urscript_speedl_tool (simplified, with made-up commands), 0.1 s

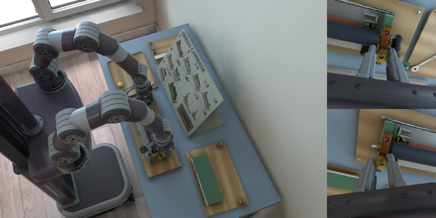R -35 1368 533, 0 100 0, -69 0 73, 24. L -130 1369 785, -2 100 0, -38 0 93, 24. Base. Camera 1474, -2 88 47, 100 2 0

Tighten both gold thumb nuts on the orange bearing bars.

right: speedl(in_tool([-0.001, -0.003, 0.000, 0.01, 0.01, 2.17]), a=5)
right: rq_move(255)
left: speedl(in_tool([0.003, 0.006, 0.001, 0.01, 0.02, 2.24]), a=5)
left: rq_move(255)
set_base([0.000, 0.000, 0.00])
